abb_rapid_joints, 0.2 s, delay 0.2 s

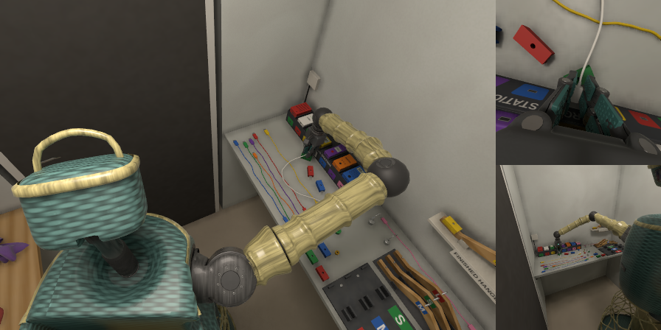R joints 117 62 37 85 -72 -64 77, 748 -598 42, -1 2 -100, 90 44 0, 16. Torso joints 668. Base. Camera -158 -211 1180, 58 -6 -81, -2 -100 6
MoveAbsJ [117.4,61.8,37.3,84.7,-71.8,-64.4,76.5], vmax, fine, tool0;
g_MoveTo 16.0;
Set_torso [668.3];
Set_base [0.0,0.0,0.0];

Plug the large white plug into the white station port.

MoveAbsJ [118.4,61.8,36.5,86.2,-73.7,-63.6,78.5], vmax, fine, tool0;
g_MoveTo 0.0;
Set_base [0.2,0.0,-0.1];
